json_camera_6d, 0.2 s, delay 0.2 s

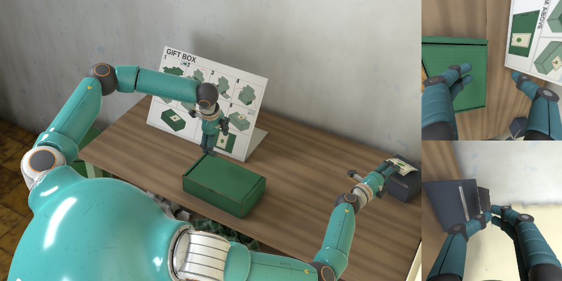R 564 91 1655, 74 -40 54, 4 -78 -63, 0, tips 0 -7 144, 12 5 146, -12 5 146. L 24 5 1731, 16 58 80, 52 -73 43, 69, tips 0 44 146, 12 -42 147, -12 -42 147. Base. Camera 2032, 0 -76 -65
{"right": {"position": [0.564, 0.091, 1.655], "rotation": [-0.671, -0.483, 0.562, 0.036, -0.779, -0.626], "gripper": 0.000, "thumb": [0.000, -0.007, 0.144], "index": [0.012, 0.005, 0.146], "middle": [-0.012, 0.005, 0.146]}, "left": {"position": [0.024, 0.005, 1.731], "rotation": [-0.836, -0.351, 0.422, 0.525, -0.734, 0.431], "gripper": 0.069, "thumb": [0.000, 0.044, 0.146], "index": [0.012, -0.042, 0.147], "middle": [-0.012, -0.042, 0.147]}, "base": [0.000, 0.000, 0.000]}

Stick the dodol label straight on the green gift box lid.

{"right": {"position": [0.567, 0.046, 1.620], "rotation": [-0.671, -0.487, 0.559, 0.045, -0.779, -0.625], "gripper": 0.000, "thumb": [0.000, 0.013, 0.132], "index": [0.012, -0.012, 0.137], "middle": [-0.012, -0.013, 0.137]}, "left": {"position": [0.024, 0.005, 1.731], "rotation": [-0.836, -0.351, 0.422, 0.525, -0.734, 0.431], "gripper": 0.070, "thumb": [0.000, 0.044, 0.146], "index": [0.012, -0.043, 0.146], "middle": [-0.012, -0.043, 0.147]}, "base": [0.000, 0.000, 0.000]}
